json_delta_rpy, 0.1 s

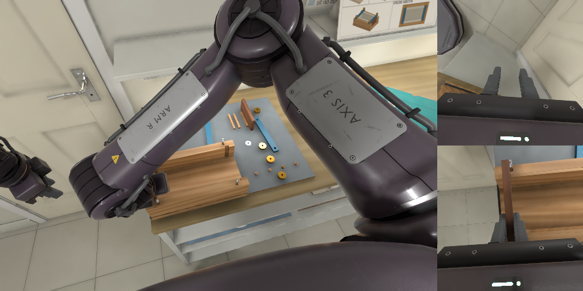R 422 89 126, 50 -1 -86, -2 -100 0, 11. L 469 329 150, 18 0 -98, 85 50 15, 32. Base. Head -16 54. Camera 126 -17 660, 56 -17 -81, -28 -96 0

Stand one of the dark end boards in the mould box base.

{"right": {"position": {"x": -0.1, "y": 0.2, "z": -6.0}, "grip": 0.00}}
